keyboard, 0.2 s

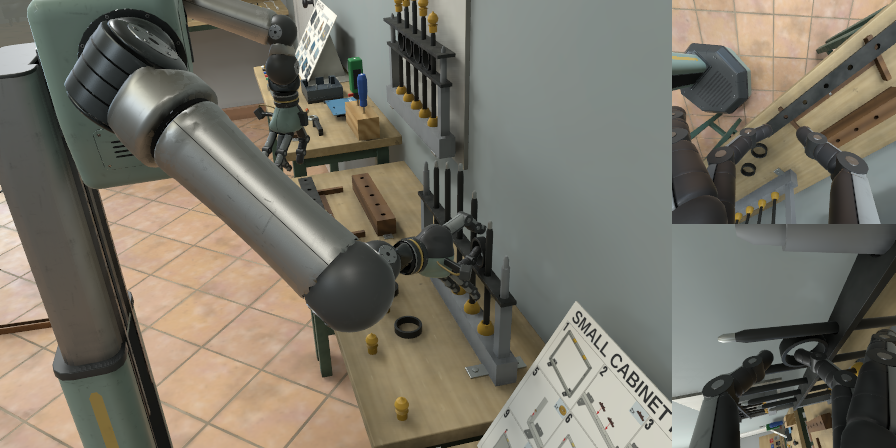R 204 606 1012, 79 21 57, -15 98 -16, 23, tips 0 -21 145, 23 99 132, 0 20 146, -23 102 129. L -155 618 1473, 0 100 1, 55 0 83, 27, tips 0 24 145, 23 -102 129, 0 -22 147, -23 -102 129. Base. Camera 1618, -4 48 88, 100 8 0

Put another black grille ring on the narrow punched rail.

R> a10 f1 s1
